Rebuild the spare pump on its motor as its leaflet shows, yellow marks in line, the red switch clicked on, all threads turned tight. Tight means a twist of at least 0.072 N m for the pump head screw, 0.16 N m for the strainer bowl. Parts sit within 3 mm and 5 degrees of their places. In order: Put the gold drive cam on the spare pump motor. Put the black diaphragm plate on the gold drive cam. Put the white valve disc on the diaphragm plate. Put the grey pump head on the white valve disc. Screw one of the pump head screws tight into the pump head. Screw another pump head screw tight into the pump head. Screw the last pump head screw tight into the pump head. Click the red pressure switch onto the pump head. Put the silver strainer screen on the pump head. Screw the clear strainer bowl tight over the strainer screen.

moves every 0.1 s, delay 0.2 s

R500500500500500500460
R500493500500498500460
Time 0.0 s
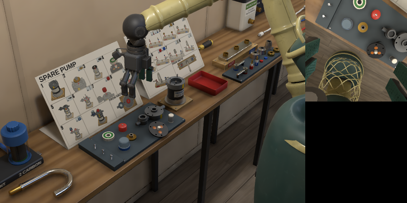C534 R485698567500600500546500589112e596612606

R499483501500496500460
R497495503500487500460
R495524505500475500462e487517522
R492546509500468500500e480526530
R491551510500466500500e479529530
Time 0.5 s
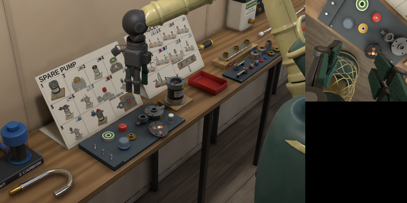C534 R484696567500600500533500594051e596612608

R493549508500467500500e479530528
R493549507500467501500e479531527
R492550508500467501500e480531525
R493549508500467500500e480533523
R495543506500473500500e483528518
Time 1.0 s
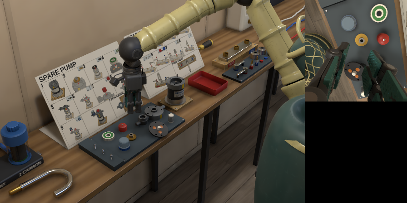C534 R480723572500600500471500596034e584628623

R496533504500483501500e488520511
R498521502500491501500e493511506
Re497504502
hold
R501499499
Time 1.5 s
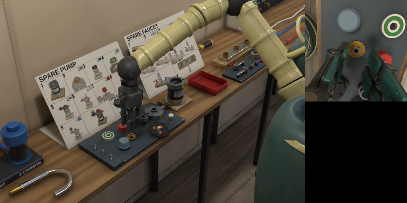C534 R478741575500600500439500579034e576641631

hold
hold
R500509501
R500518501
R499522500
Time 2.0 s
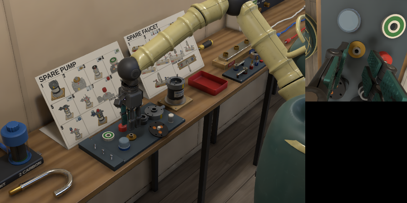C534 R478741575500600500439500579034e576641631

R499519500e492508501
R500517499e493508502
R500515500e494507501
R500509500e497504500
R500503500501500500500e499501499
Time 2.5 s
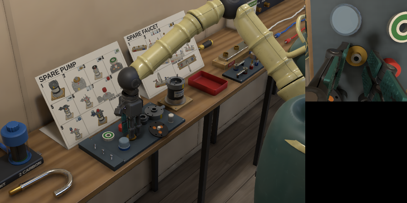C534 R478751575500600500439500579034e572644632

hold
hold
R500500499500500500476
hold
hold
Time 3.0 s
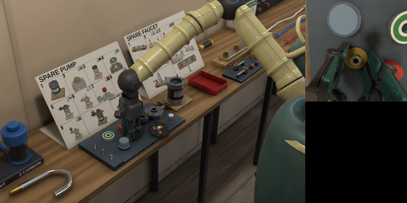C534 R478754575500600501439499579034e572645632

hold
hold
hold
R501487502
R504474505
R513470517500498500500e525492513
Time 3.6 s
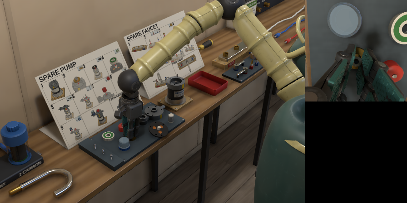C534 R478754575500600500439500579014e572645632

R521474529500495500500e533496523
R525479537499494500500e538499527
R527481539500494499500e540500526
R528482539501494499500e541502525
R529481540501494499500e542503524
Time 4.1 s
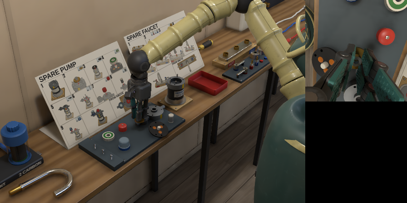C534 R487740589499600500434500575014e586642640

R529482541500495499500e542505523
R528482540500495499500e542506521
R527482540500494500500e542508520
R528482540501494500500e541509518
R529484541501494499500e540511517
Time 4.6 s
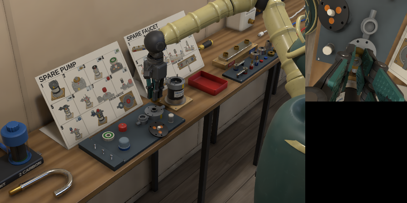C534 R502730611500600500426500568014e609644653

R529487541501494499500e539513516
R529491542500494499500e539516516
R528495541500494499500e536518515
R523498534501495499500e529516511
R517500524501496499500
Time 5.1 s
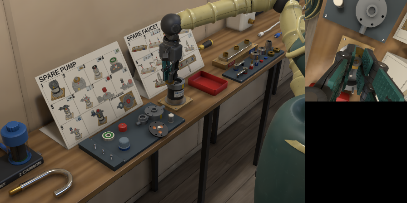C534 R518723633499600499419500559014e632651663

R509500513
hold
R500500500
R500500499
R500501499
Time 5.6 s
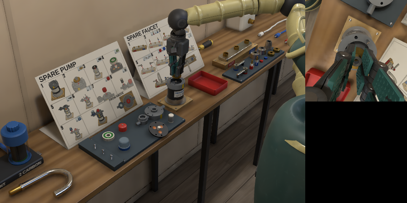C534 R524722642500600500416500555014e642657667

R500507500
R499513501
R499514501
R499512500
R500511500
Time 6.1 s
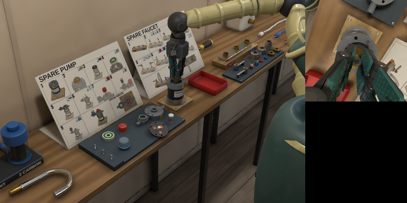C534 R524726643500600500416500555014e642657667

R500509500
R500506499
hold
hold
R500500499500500500522
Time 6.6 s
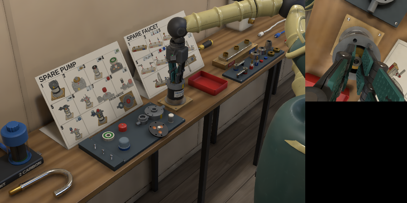C534 R524731643500600500416500555014e641659668

hold
hold
hold
hold
hold
R500498499
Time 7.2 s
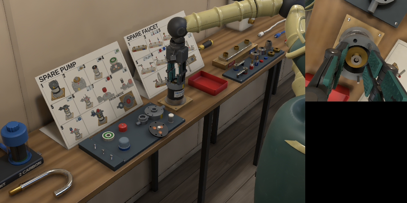C534 R524731643500600500416500555036e641659668

R499486498501499501500
R498475493501498501500e501493497
R494478475503493503500e495490495
R489490457505488504500e487485491
R486500448506485505500e481484489
R486505446506485505500e478484489
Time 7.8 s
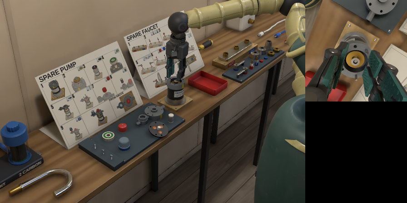C534 R522723636497600503412496548036e641656666

R487512447506485505500e474485488
R487518449506485505500e471486487
R487522450506485504500e467487486
R488524451506486504500e463487483
R488525451506486504500e460487480
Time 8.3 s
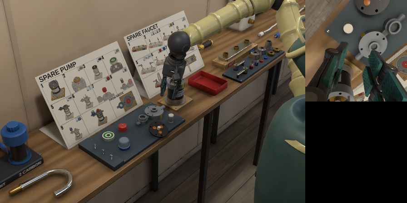C534 R515729608486598513404484521036e627647659

R488524453506487504500e459488478
R490520460506489503500e463491479
R492515470504491502500
R496508484502495501500
R499503494
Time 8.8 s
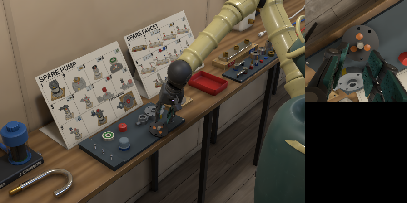C534 R509742584477595521403477496036e606640648

hold
hold
R498507503
R497513505
R496516505500500499500
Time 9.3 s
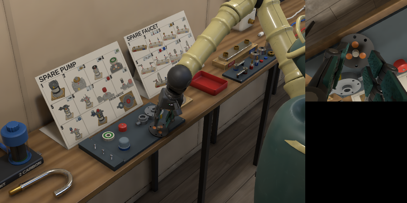C534 R508743581476595521403477493036e601639645

R496515503
R496514502e491507502
R497512502e493507503
R498507502
hold
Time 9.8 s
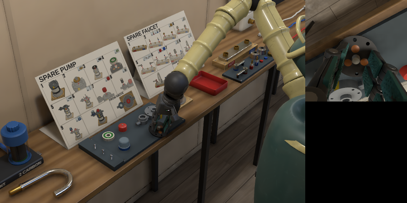C534 R506751583477595521403478493036e597642646

hold
hold
R500500500500501500471
hold
hold
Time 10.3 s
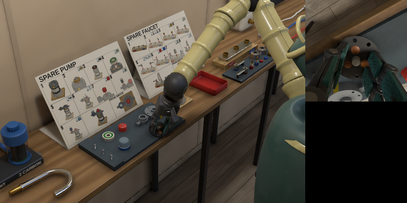C534 R506752584477595521403478493036e596643646

hold
hold
hold
R500488500500500500497
R501475502
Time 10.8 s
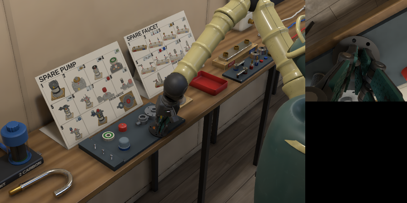C534 R506752584477595521403478494008e596642646

R504469510498503499500e523496508
R507470521495506497500e530504516
R509474533493510496500e535509521
R512476539491512495500e537513522
R513477541491513494500e536514520
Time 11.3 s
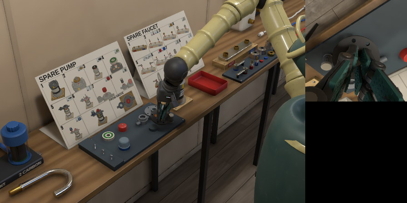C534 R508739590481596518402480501008e606641649

R513478542492513493500e532513517
R513479542492513493500e528512514
R513480542493513493500e525510512
R514484544495514494500e524510510
R514490546497515496500e524511509
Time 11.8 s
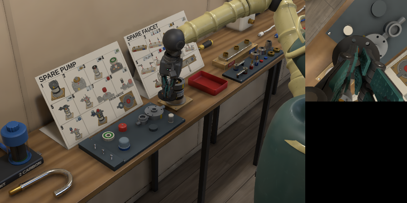C534 R515727613494600504404493527008e625648660

R514495547498515497500e524511509
R513498546499514498500e522511508
R511500537501512499500e518509506
R508501527501509500500
R504500515501505500500
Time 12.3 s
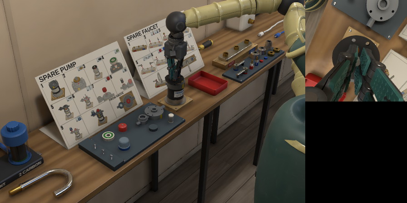C534 R522723638500600499414500551008e638655665

hold
hold
hold
hold
hold
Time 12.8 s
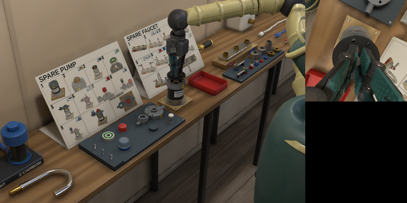C534 R524723643500600500417500556008e642657667

R499504499500501500500
R499508499500503500500
R500510500
R500509500
R500509499
R500509499
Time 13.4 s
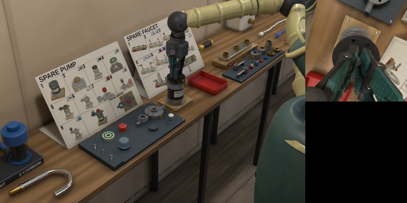C534 R524726643500600500419500558008e642657667

R500506499
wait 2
R500501500500500500540
R500501500500500500540
R500501500500500500540
R500501500500500500540
R500501500500500500540
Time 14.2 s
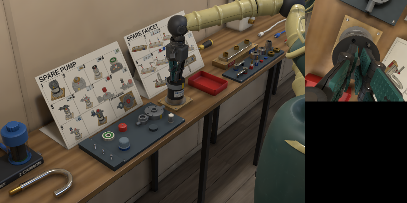C534 R524729643500600500419500558008e641658667

R500500499500500500540
R500500499500500500521
hold
hold
hold
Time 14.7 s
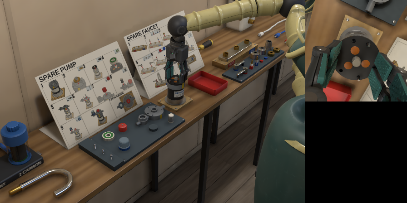C534 R524730643500600500419500558060e641658667

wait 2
R499492499
R498480498
R490477489e490489494
R477485475e473486491
R466497467501499499500e460483487
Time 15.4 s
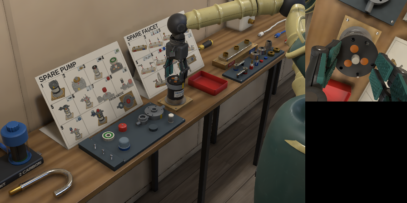C534 R523726643500600500419500558060e641656666

R462504464
R462507462500499500500
R463510463499499501500e456491484
R463512463499499501500e456495485
R464514465500499501500e456497484
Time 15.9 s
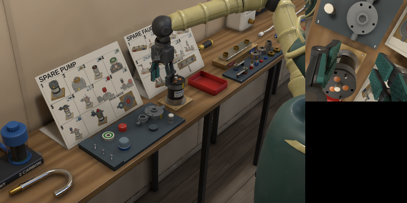C534 R508723628501600501418500558060e621648659

R463515464500499501500e455498482
R464515463500499501500e456500480
R464514464e457501479
R464515464500499501500e457503478
R463515464e457505477
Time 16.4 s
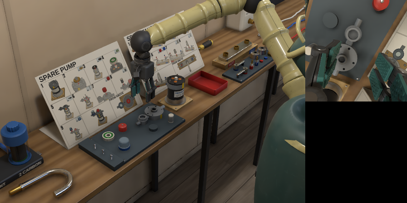C534 R487731606501600501417500556060e596646649

R463515464499499501500
R464514465499499501500
R463515465500499501500
R467513468e464510475
R474511474e472511482
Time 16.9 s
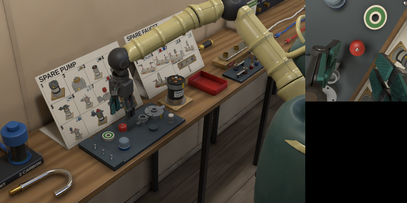C534 R467739587501600500416501554060e572648635

R484507484
R493503494
R499500499
hold
hold
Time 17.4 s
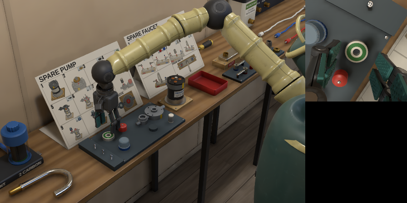C534 R455744575500600500416500554060e559652626

R500508500500499500500
R500516499
R499519499
R499517500
R500516500
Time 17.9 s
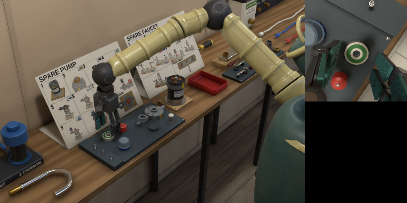C534 R455748575500600500415500553060e558653626

R500514500
R500508500
hold
hold
hold
